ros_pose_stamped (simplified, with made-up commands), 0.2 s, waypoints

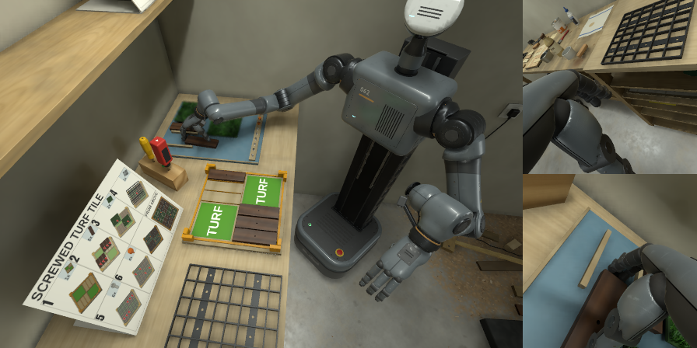R 551 -571 897, -6 7 -100, 62 -78 -9, 96, tips 17 -13 122, 29 106 123, 6 107 125, -13 40 67. L 495 321 1032, 0 0 -100, -100 0 0, 96, tips 17 13 122, 29 -106 123, 6 -107 125, -18 -107 121. Base. Camera 888 309 1726, -40 -49 -77, -77 64 0
right_pose: {position: {x: 0.5508, y: -0.5710, z: 0.8970}, orientation: {x: -0.943, y: -0.330, z: 0.017, w: 0.041}}
right_gripper: {position: 0.0960}
right_thumb: {thumb_x: 0.0167, thumb_y: -0.0125, thumb_z: 0.1220}
right_index: {index_x: 0.0291, index_y: 0.1064, index_z: 0.1232}
right_middle: {middle_x: 0.0056, middle_y: 0.1071, middle_z: 0.1249}
right_ring: {ring_x: -0.0131, ring_y: 0.0401, ring_z: 0.0667}
left_pose: {position: {x: 0.4948, y: 0.3213, z: 1.0321}, orientation: {x: 0.707, y: -0.707, z: 0.000, w: 0.000}}
left_gripper: {position: 0.0960}
left_thumb: {thumb_x: 0.0168, thumb_y: 0.0126, thumb_z: 0.1220}
left_index: {index_x: 0.0291, index_y: -0.1060, index_z: 0.1235}
left_middle: {middle_x: 0.0056, middle_y: -0.1069, middle_z: 0.1246}
left_ring: {ring_x: -0.0180, ring_y: -0.1070, ring_z: 0.1210}
base: {forward: 0.0000, left: 0.0000, turn_left: 0.000}

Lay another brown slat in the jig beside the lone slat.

right_pose: {position: {x: 0.5502, y: -0.5702, z: 0.8969}, orientation: {x: -0.943, y: -0.330, z: 0.018, w: 0.043}}
right_thumb: {thumb_x: 0.0168, thumb_y: -0.0126, thumb_z: 0.1221}
right_index: {index_x: 0.0286, index_y: 0.1055, index_z: 0.1239}
right_middle: {middle_x: 0.0056, middle_y: 0.1070, middle_z: 0.1249}
right_ring: {ring_x: -0.0133, ring_y: 0.0397, ring_z: 0.0664}
left_pose: {position: {x: 0.4952, y: 0.3212, z: 1.0323}, orientation: {x: 0.707, y: -0.707, z: 0.000, w: 0.000}}
